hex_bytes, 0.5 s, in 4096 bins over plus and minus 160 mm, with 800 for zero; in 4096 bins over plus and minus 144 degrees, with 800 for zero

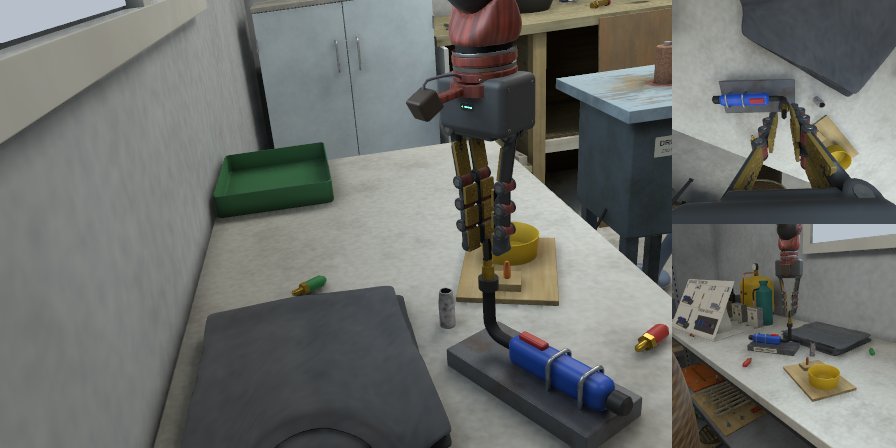R 135 310 641, 0 100 0, -56 0 83, 20. Camera 1264, -5 40 92, 99 12 0

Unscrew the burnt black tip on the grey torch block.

7F17FD8618007FD800FFF
